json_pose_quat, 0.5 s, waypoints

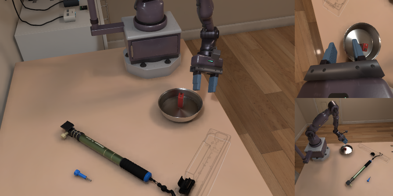R 317 113 85, 66 -28 -70, -8 -95 30, 44. Camera 1048 -197 730, -74 12 -66, 20 98 -4
{"arm": {"position": [0.317, 0.113, 0.085], "rotation": [0.155, 0.923, 0.014, 0.353], "gripper": 0.044}}

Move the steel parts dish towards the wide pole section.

{"arm": {"position": [0.329, 0.100, 0.038], "rotation": [0.159, 0.923, 0.019, 0.349]}}
